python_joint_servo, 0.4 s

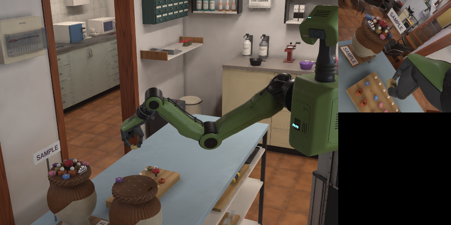R joints 45 26 89 -106 12, 597 -403 1089, -15 -15 -98, 86 -50 -5, 12, tips 15 27 124, 15 63 125, 7 44 63, -10 42 56. Torso joints 762. Base. Camera 979 1012 1734, -33 -88 -33, -93 36 -3
arm.servo_j([0.784, 0.456, 1.558, -1.851, 0.210])
arm.gripper.move(0.012)
arm.move_thumb(0.015, 0.027, 0.124)
arm.move_index(0.015, 0.063, 0.125)
arm.move_middle(0.007, 0.044, 0.063)
arm.move_ring(-0.010, 0.042, 0.056)
torso.move(0.762)
base.move(0.000, 0.000, 0.000)

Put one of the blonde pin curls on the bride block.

arm.servo_j([0.878, 0.235, 1.595, -1.795, -0.200])
arm.gripper.move(0.000)
arm.move_thumb(0.016, 0.037, 0.121)
arm.move_index(0.016, 0.053, 0.123)
